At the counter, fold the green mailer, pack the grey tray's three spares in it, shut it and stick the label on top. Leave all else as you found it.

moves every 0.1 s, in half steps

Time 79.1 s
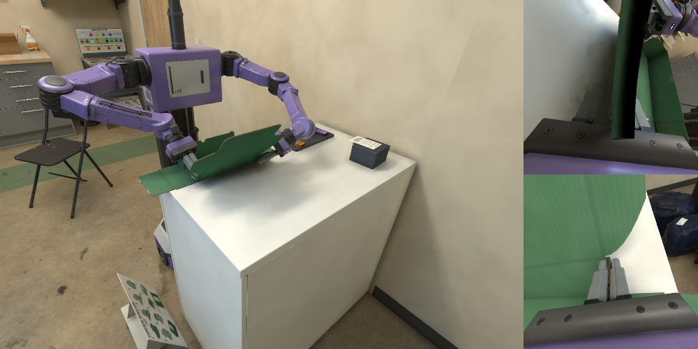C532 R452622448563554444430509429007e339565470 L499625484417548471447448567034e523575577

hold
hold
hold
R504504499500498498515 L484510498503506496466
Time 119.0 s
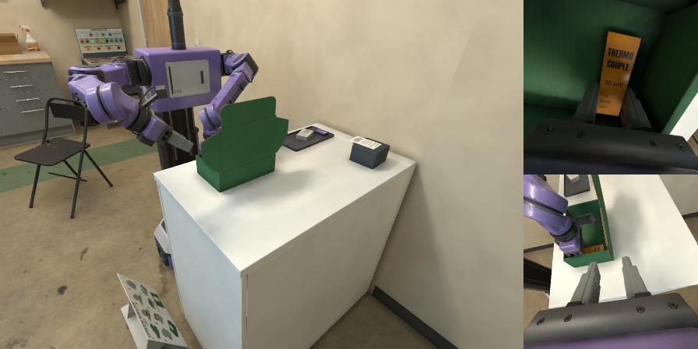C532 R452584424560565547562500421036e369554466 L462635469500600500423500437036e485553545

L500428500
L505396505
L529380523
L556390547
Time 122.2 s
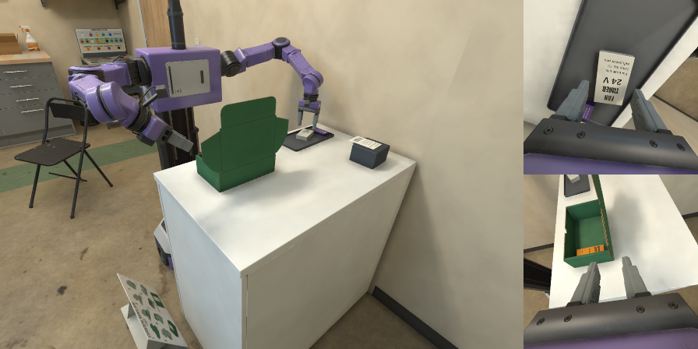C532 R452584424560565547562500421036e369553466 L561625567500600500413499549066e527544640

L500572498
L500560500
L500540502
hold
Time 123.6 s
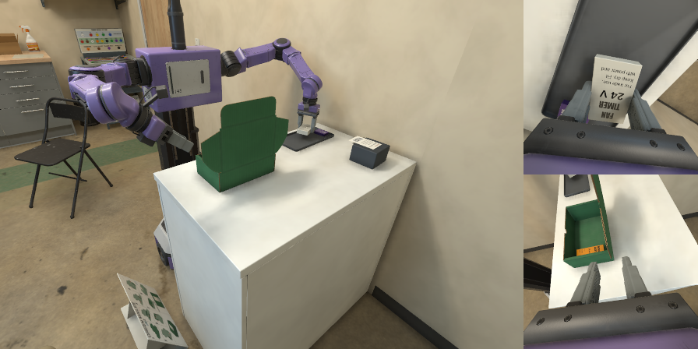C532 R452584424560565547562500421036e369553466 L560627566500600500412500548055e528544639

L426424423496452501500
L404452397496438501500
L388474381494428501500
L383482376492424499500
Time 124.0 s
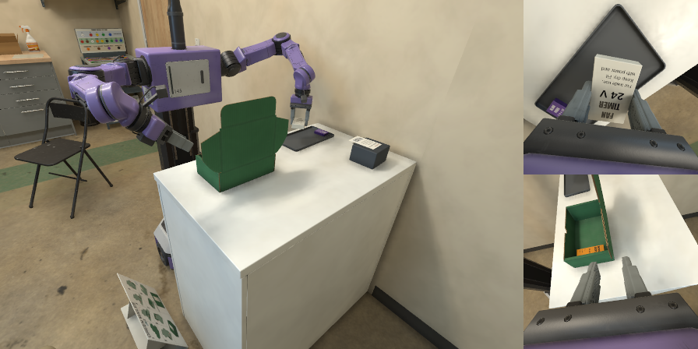C532 R452584424560565547562500421036e369553466 L547615551501600498402501518055e528537631

L381484374490424499500
L379484374490424499500
L379484374490424501500
L381484374490424501500
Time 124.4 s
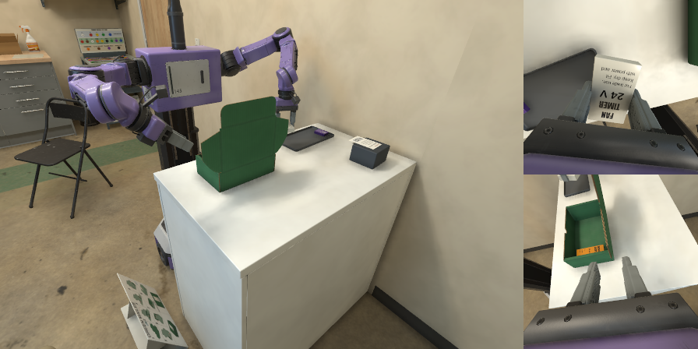C532 R452584424560565547562500421036e369553466 L528612530504600495403502475055e528531613

L381486376490428501500
L382488378492438501500
L380492382494454501500
L381498384496472501500
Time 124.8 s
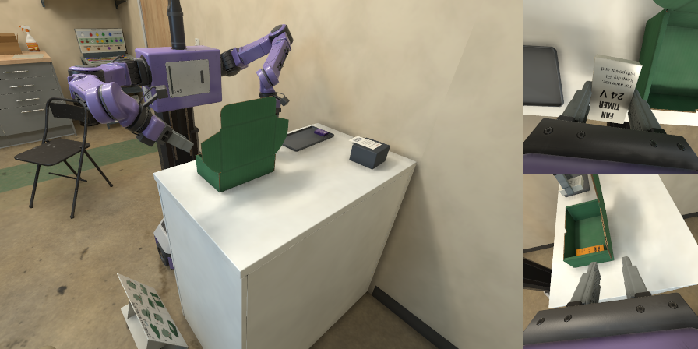C532 R452584424560565547562500421036e369553466 L510610510506600493419501441055e522528591

L381502386
L381506388
L381510390
L388520397500500502500
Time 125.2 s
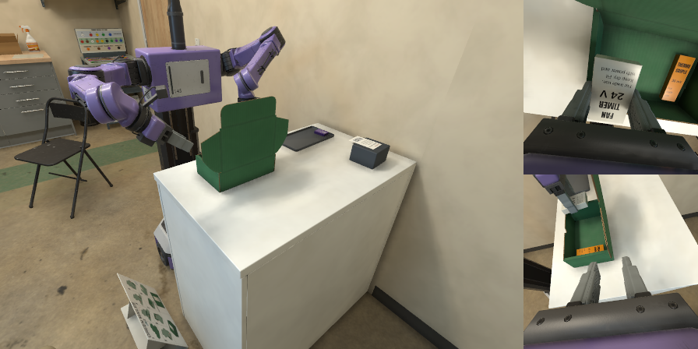C532 R452584424560565547562500421036e369553466 L491611491507600493423501437055e511530571

L409548417503500506500
L436578440507500509500
L465600466509500511500
L486604486509500511500
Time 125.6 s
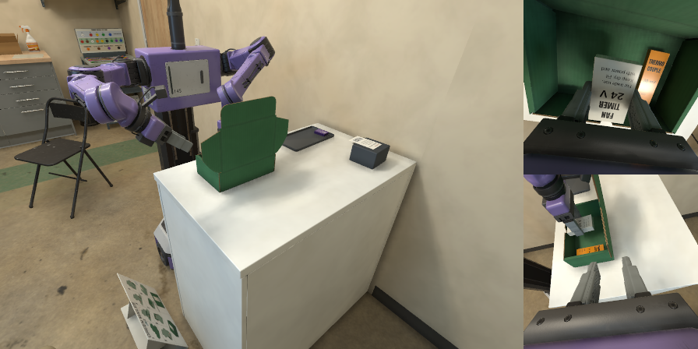C532 R451584424560565547562500421036e369553466 L478621479503600497423500437055e502540557

L498592496507500507500
L500572500e490540483
L500544500
L500522500
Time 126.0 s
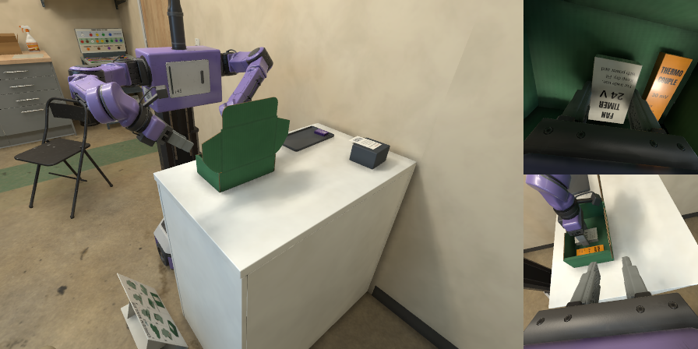C532 R452584424560565547562500421036e369554466 L478634479500600500423500436055e500548553

hold
hold
hold
hold
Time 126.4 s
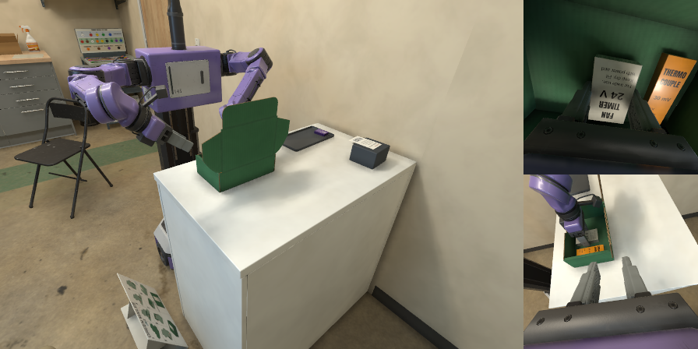C532 R452584424560565547562500421036e369554466 L478635479500600500423500437055e500548553

L500486500500500500510
L500466500498500498500
L500424500493500495500
L507392507489500491500
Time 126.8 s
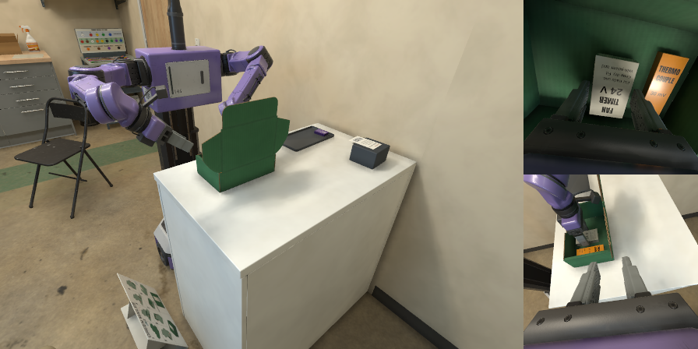C532 R452584424560565547562500421036e369554466 L478630478501600499423500437065e500545554

L530378527487500490500
L557390555489500491500
L591426585493500495500
L614460607
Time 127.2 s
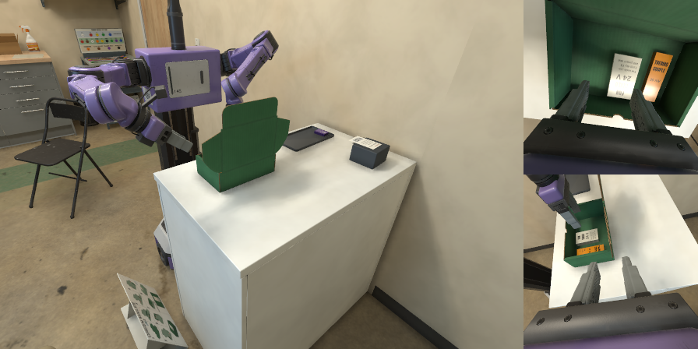C532 R451584424560565547562500421036e369554466 L485612485506599492423500437065e507532566

L628484619
L632492622502504500500
L632498622504516499500
L632502622504532499500
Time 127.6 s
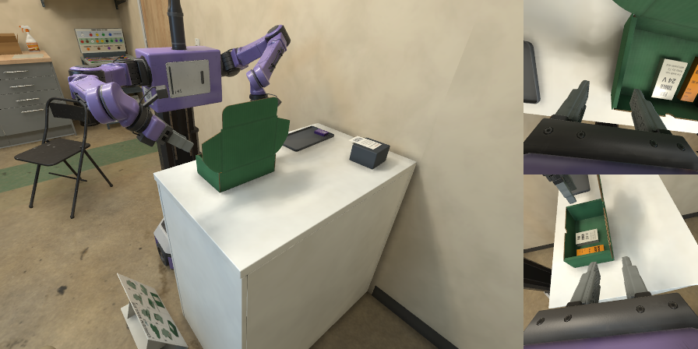C532 R452584424560565547562500421036e369554466 L506610505506599491421499438065e521528587

L634506622506550499500
L636510620508564499500e539516630
L638512620508572499500e527520622
L636514620508576499500
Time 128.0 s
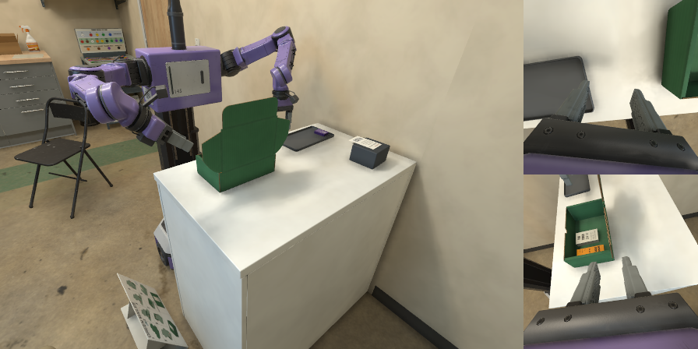C532 R452584424560565547562500421036e369554466 L527610525504600492406501466065e527531609

R500500500 L636514620508576499500
L636514620508576499500
L638514620508576499500
L638514620508576499500
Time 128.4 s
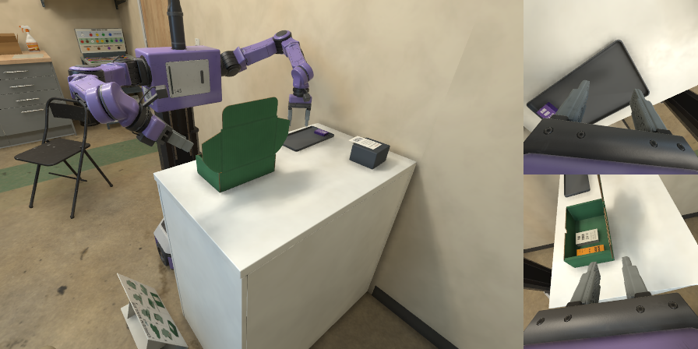C532 R452584424560565547562500421036e369554466 L546612542501600494400502503065e529536627

L638512622508576499500
L638512622508576499500
L638512622508576499500
L632512616508574499500
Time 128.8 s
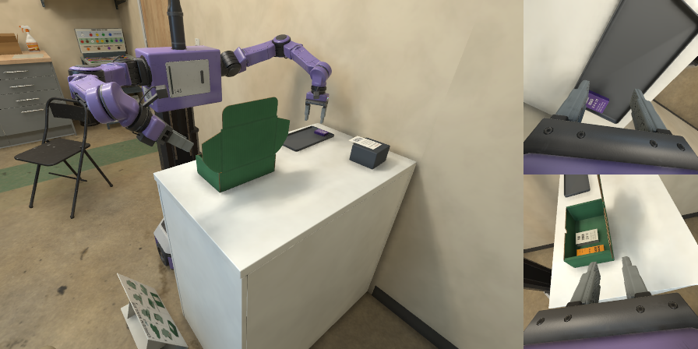C532 R452584424560565547562500421036e369554466 L570614564499600497413501549065e528541636

L595510585506554497500
L555506550
hold
hold
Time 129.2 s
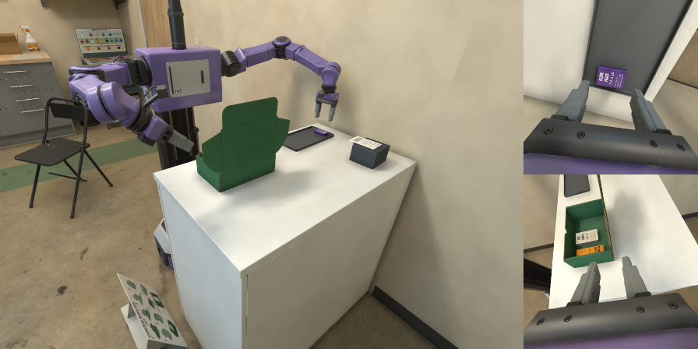C532 R452584424560565547562500421036e369554466 L582615575500600499427500568065e528543637

hold
L500500500502500500500
hold
hold
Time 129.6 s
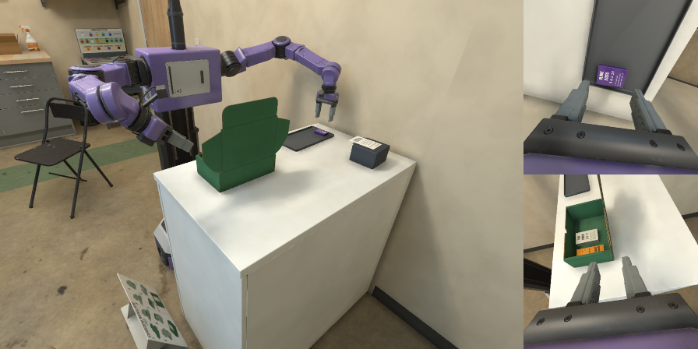C532 R452584424560565547562500421036e369553466 L582615575500600500427500568065e528542637

hold
hold
hold
L498500500
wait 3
L500532500500500500509
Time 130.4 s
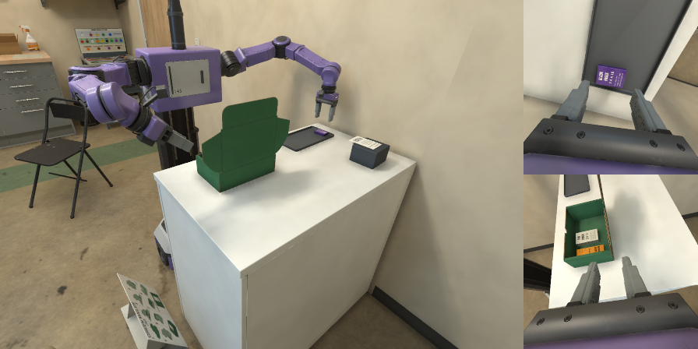C532 R452584424560565547562500421036e369553466 L582615575500600500427500568065e528542637

L500564500
L498586502
L500584502
L500574502
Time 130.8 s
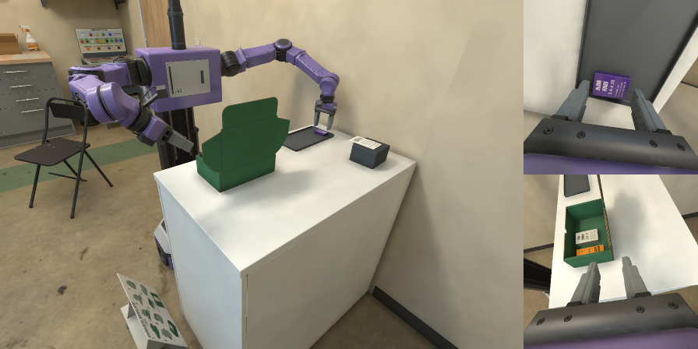C532 R452584424560565547562500421036e369553466 L582628575500600500427500568065e529545635

L500560500
L498540500
hold
hold
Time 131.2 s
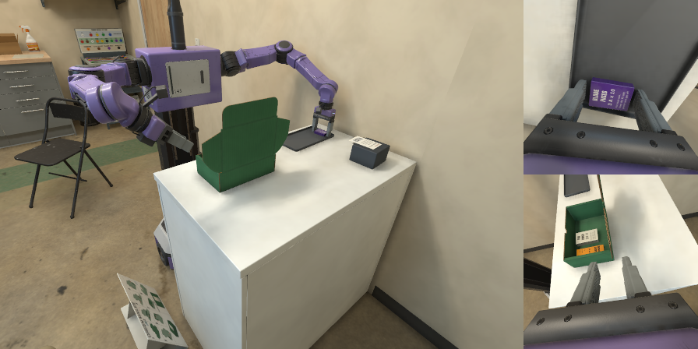C532 R452584424560565547562500421036e369553466 L582634575500600500427500568074e530548633

hold
L500500500
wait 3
L500500500500500500482
hold
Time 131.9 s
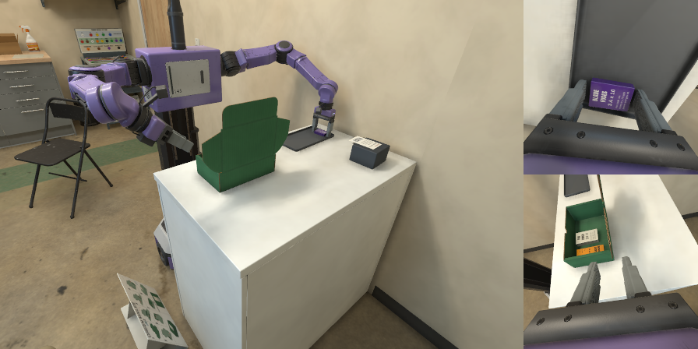C532 R452584424560565547562500421036e369553466 L582635575500600500427500568064e530548633

hold
hold
L500476500
L500436500500500500497
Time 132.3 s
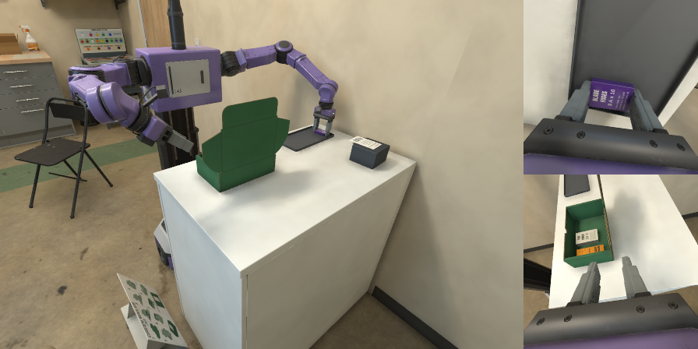C532 R452584424560565547562500421036e369554466 L582633575500600500427500568059e530548634

L484404488500502500497
L459394465500502500497
L423414435500504500497
L396444410500506500497
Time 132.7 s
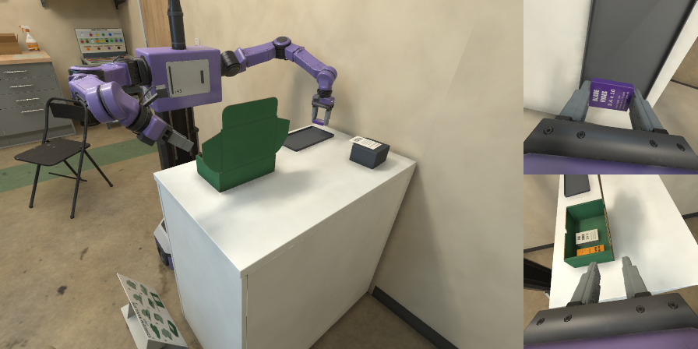C532 R452583424560565547562500421036e369553466 L577619571500600500427500569059e528543636

L376468393500508500497
L367482386500508500497
L364486382500506502497
L362488382500506502497
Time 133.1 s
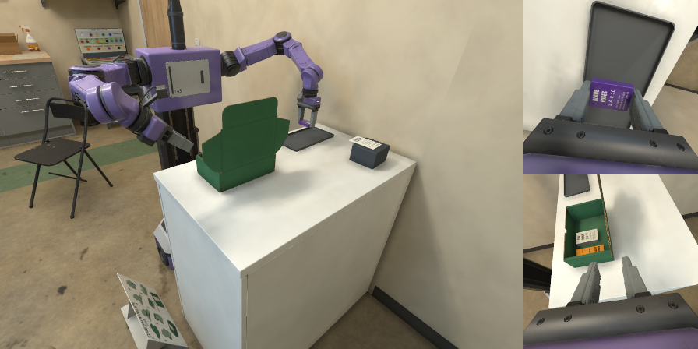C532 R452584424560565547562500421036e369553466 L554614550501600500431500572059e529537628

L362486382500506502497
L362488382498508502497
L362488382498508502497
L362488380498508502497
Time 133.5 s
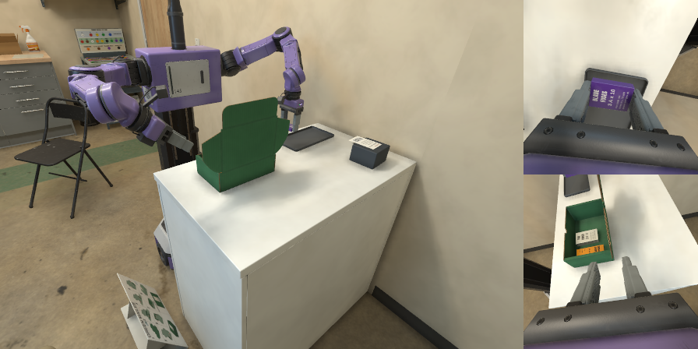C532 R452584424560565547562500421036e369553466 L535612533500600501433500574059e528531612

L362486380498508500497
L364486380498506500497
L366488378498506502500
L373488375498504502497
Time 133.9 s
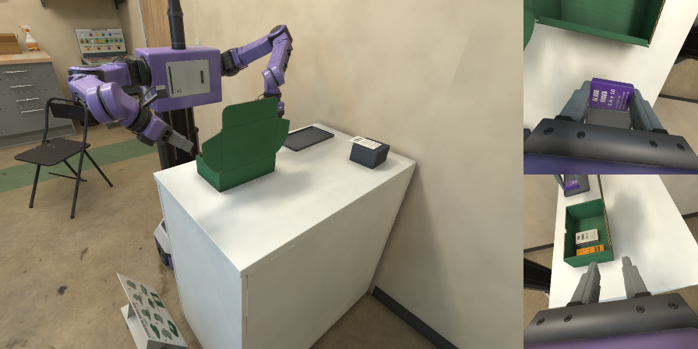C532 R452584424560565547562500421036e369553466 L512609510501600501436500577059e523528592

L381494376
L388502377498502500497e424516379
L409530399e434530395
L439568433498500500497e458544425
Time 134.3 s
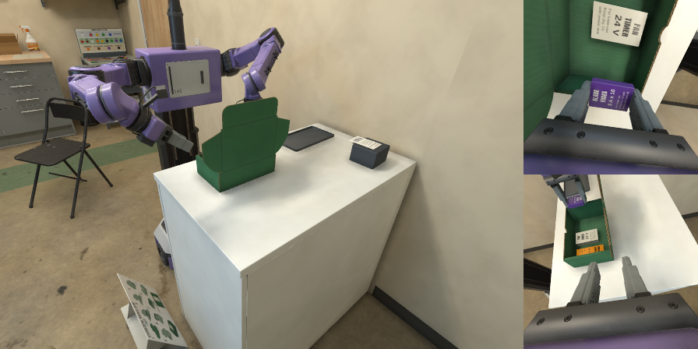C532 R452584424560565547562500421036e369554466 L495611491501600501437500578059e512530571

L472600467498500502497e486556451
L493616489498500502497
L501610496496500502497
L500592498498500500497
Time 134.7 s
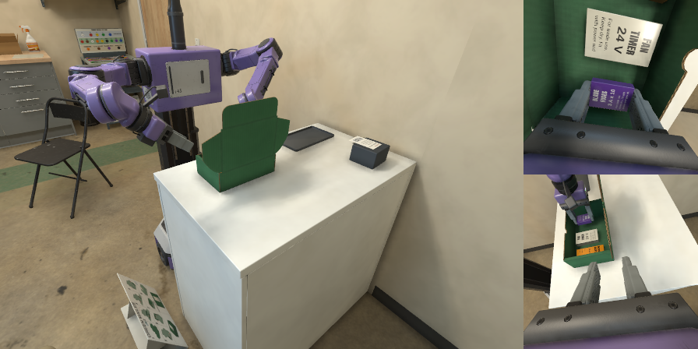C532 R452584424560565547562500421036e369553466 L493629489500600501437499578059e510540564

L500564498498500500497
L500534500498500500497
L500514500498500500497
L500502502500500500497
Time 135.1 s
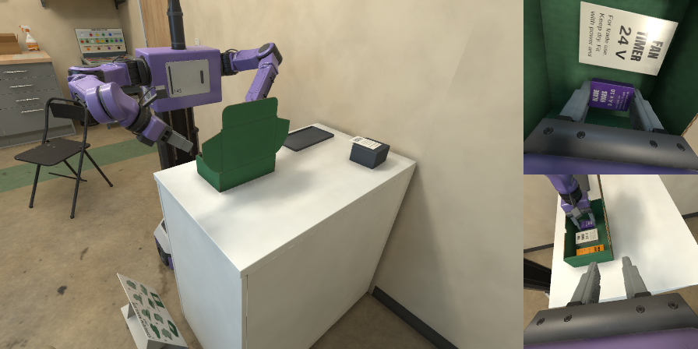C532 R452584424560565547562500421036e369553466 L493635488500600500437500578059e510544563

L500500502500500500497
L500500500500500500497
R500500500500500500492 L500498500500500500510
L500484500
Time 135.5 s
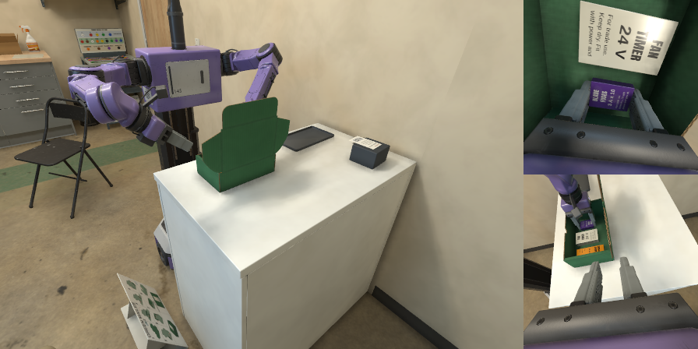C532 R452584424560565547562500421028e369553466 L493635488500600500437500578069e510544563

L500464500
L500424500
L502388502500498500500
L507366507500488502500
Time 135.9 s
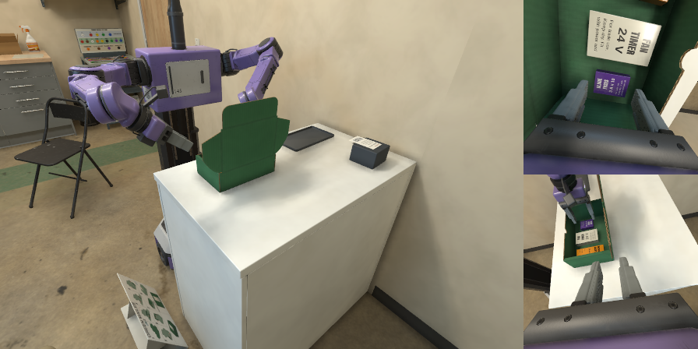C532 R452584424560565547562500421028e369553466 L493622488500600500437500577069e510539565

L512368517499472506500
L526402533500444514500
L540438545499420520500e541470571
L551468554499402524500
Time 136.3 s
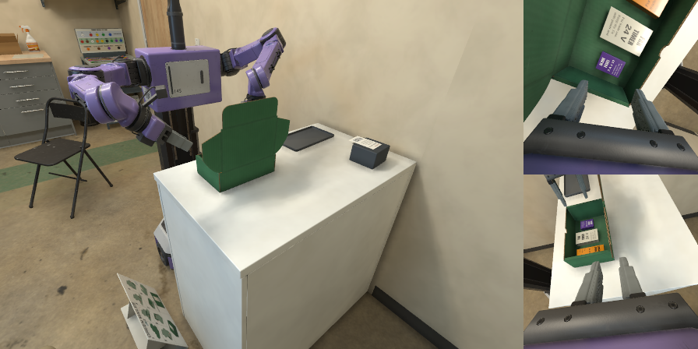C532 R452584424560565547562500421028e369554466 L497606494493600497416495553069e514531574

L559476555497398527500
L571472553488404534500
L587462548476420537500
L596450524458468536500
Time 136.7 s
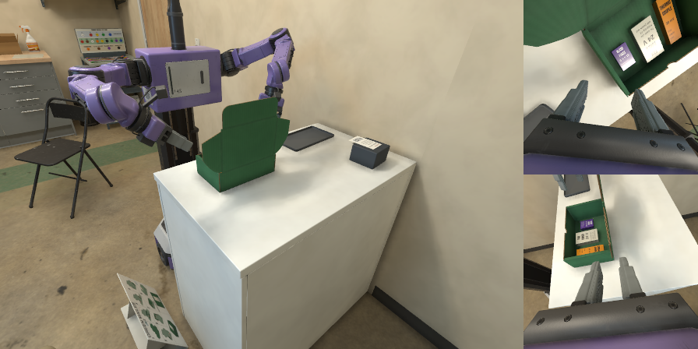C532 R452584424560565547562500421028e369554466 L509601502479596481402480506069e524531592

R502502504 L597442502443518527500
R518518516 L590442481434558516500
R533534524 L583442471429576509500
R531534522 L577444468428582505500
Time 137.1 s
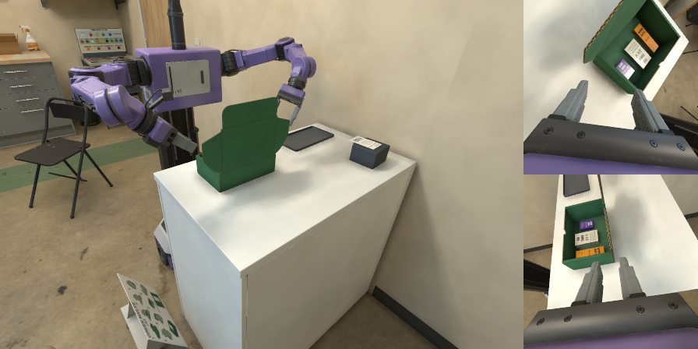C532 R455587426559565547562500421028e369555465 L524592500461582458412479541069e531541606

R520522514 L572448467430580503500
L553472453440568504500
L529498440454552502500
L507512447472532502500
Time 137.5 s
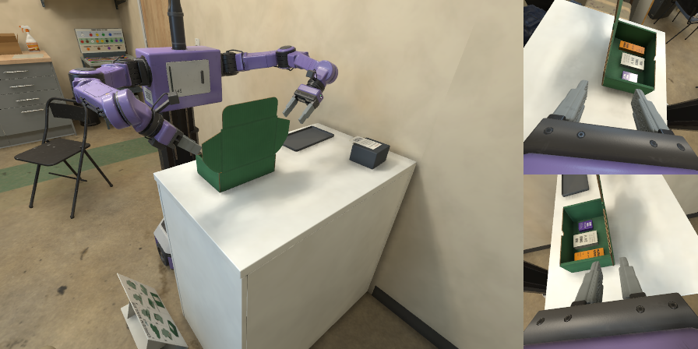C532 R457588428560565547562500421028e369556465 L533587493443566452434497575069e532549599

hold
hold
hold
hold
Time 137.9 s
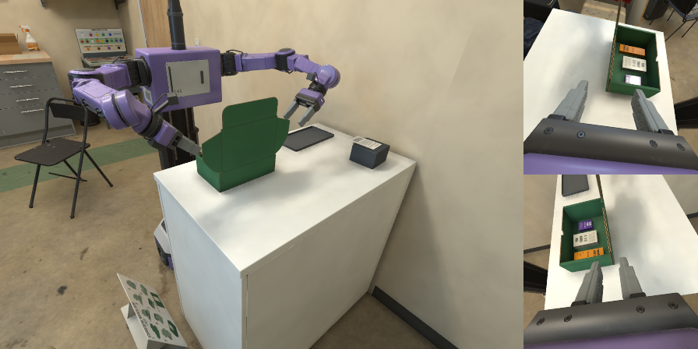C532 R456588428560565547562500421028e369556465 L532588490440564452437500578069e531551593

R500498502
hold
L500500498
L502500498
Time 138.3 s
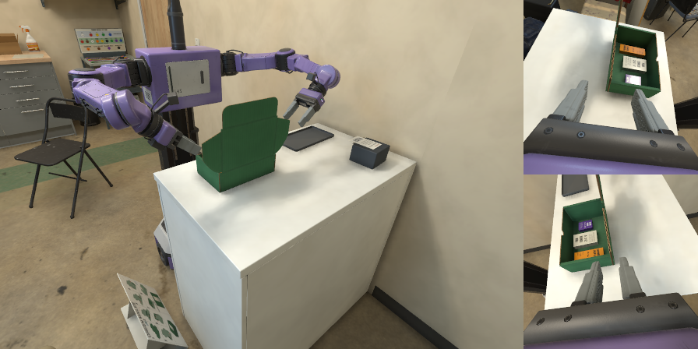C532 R456589428560565547562500421028e369556465 L532588490441564452437500577069e531551593

hold
hold
hold
hold
R510516519500514500500 L481516492500496500460
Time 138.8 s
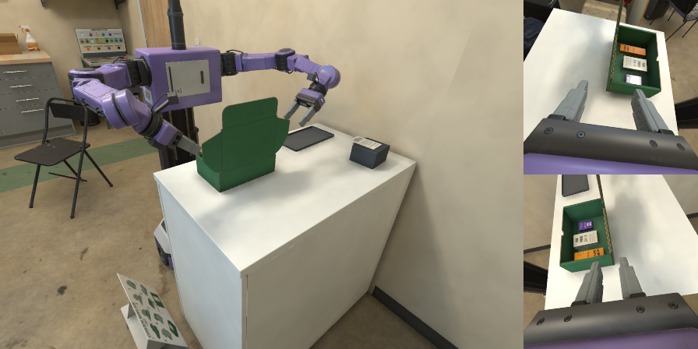C532 R456588428560565547562500421028e369556465 L533588490441564452437500577069e531551593

R523532535500524500500 L464532484500490500460
R536544546500524500500 L453546476500490500472
R541544541 L452546472
R547546534 L454548468
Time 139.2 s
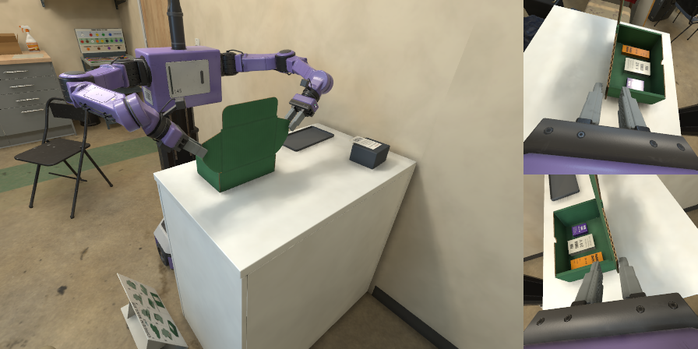C532 R461594434564566540552500415028e361559465 L526594487443564449433500575028e531553594

R548548528 L459546465
R537536522 L472534473
hold
hold
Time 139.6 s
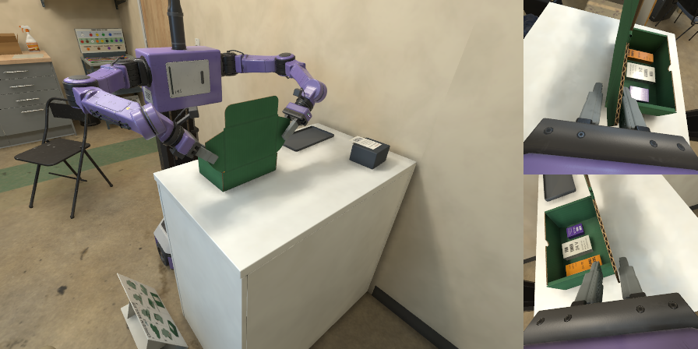C532 R467601437564565539552501415028e363561465 L521601482443564449433500574028e530556590

hold
hold
R500500500
hold
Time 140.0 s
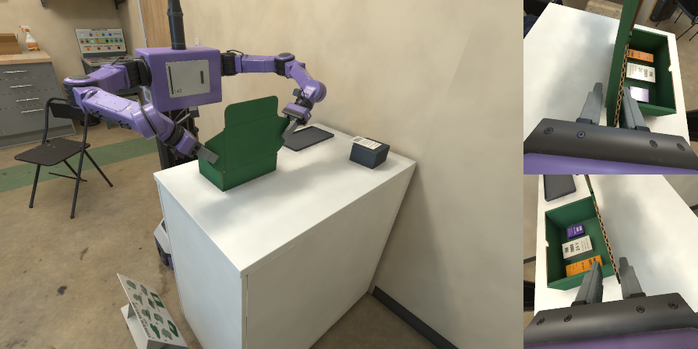C532 R467600438565565539552500415028e364561465 L521600482443564449433500574028e530556590

hold
L500500502
hold
L500500502
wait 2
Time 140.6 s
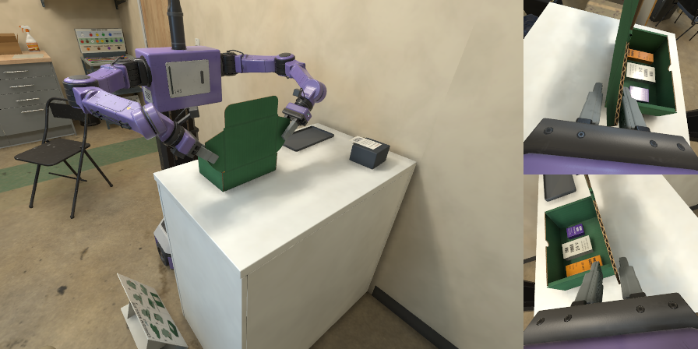C532 R467601438565565539552500415028e364561465 L521601482443564449433500574028e530556590

R500500500500500500472 L500498502500500500472
hold
hold
L500500500
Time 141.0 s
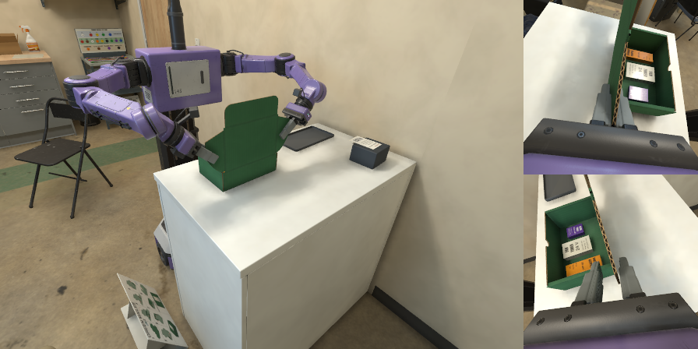C532 R467601438565565539552500415028e364561465 L521600482443564449433500574007e530556591

hold
hold
hold
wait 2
Le501506504
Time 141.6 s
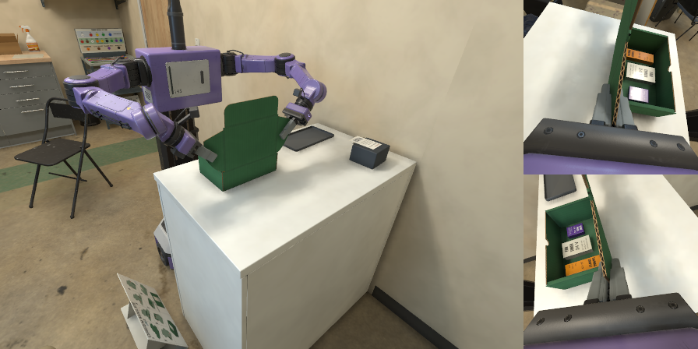C532 R467601438564565540552500415007e364561465 L521601482443564449433500574007e530556591

Le502516502
R500500502500508500500 L498500502500490500500
R499500504500520500500 L495500505500468500500
R495500509500536500500 L491500509500448498500
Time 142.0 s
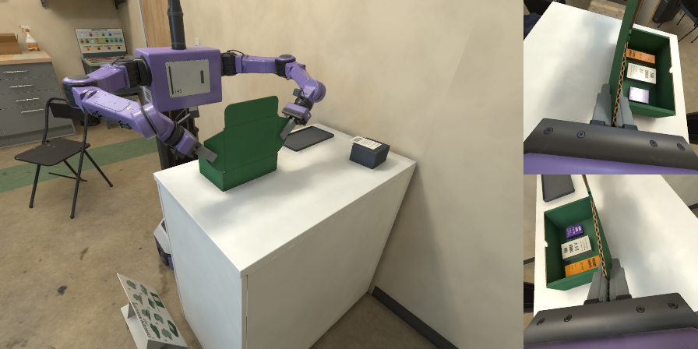C532 R467601438566566537549500413007e362561465 L521601482446564446429500571007e531557593

R494500513500554500500 L485500512500434498500
R494500515500564500500 L483500510500430500500
R494500517500570500500 L483502508502428500500e503452552
R496500517500570500500 L482502504502430500500
